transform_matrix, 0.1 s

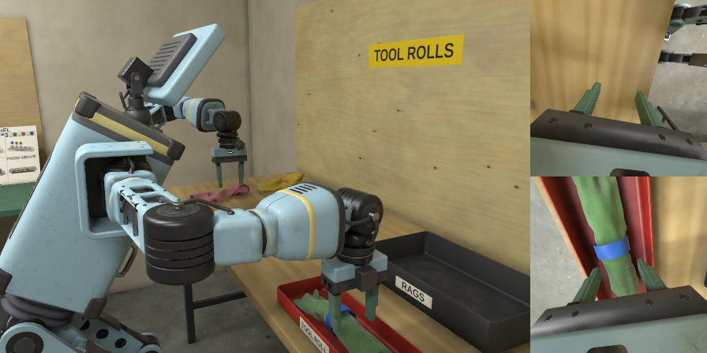R 421 -556 60, 1 0 -100, 100 0 1, 64. L 438 190 141, -2 -9 -100, -99 10 1, 61. Base. Camera 11 -1136 501, 37 90 -24, 92 -39 -2
right matrix: -0.003 1.000 0.010 0.421 1.000 0.003 0.002 -0.556 0.002 0.010 -1.000 0.060; gripper: 0.064
left matrix: -0.099 -0.995 -0.018 0.438 -0.991 0.100 -0.086 0.190 0.087 0.010 -0.996 0.141; gripper: 0.061
base: 0.000 0.000 0.000

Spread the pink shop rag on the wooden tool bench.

right matrix: 0.006 1.000 0.012 0.422 1.000 -0.006 0.011 -0.559 0.011 0.012 -1.000 0.090
